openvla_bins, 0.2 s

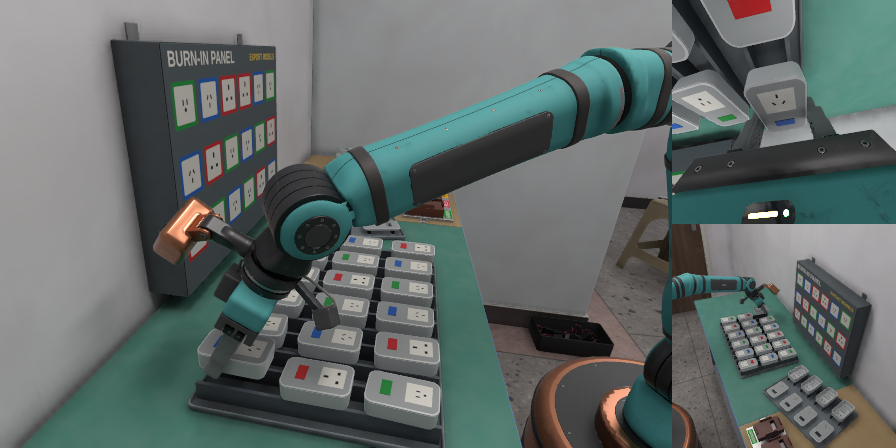R -143 162 533, -49 78 38, -13 36 -92, 54. Camera 437, 4 -92 -39

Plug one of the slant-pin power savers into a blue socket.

130 100 132 122 111 149 110
